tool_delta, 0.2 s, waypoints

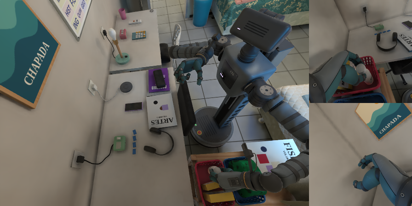R 85 450 341, -4 0 -100, -95 -32 4, 49, tips 15 15 124, 23 79 125, 6 78 125, -10 40 66, -21 39 60. L 205 784 52, -10 94 33, 96 0 29, 23, tips 15 -28 124, 24 -67 125, 6 -64 125, -10 -42 56, -22 -41 51. Camera 1739, -10 87 49, 99 12 0

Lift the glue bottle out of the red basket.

R504503496500505497501t500500500i500500500m500500500r500500501l500500500 L511500471500500500485t501485496i499509498m499507497r500500500l500500500
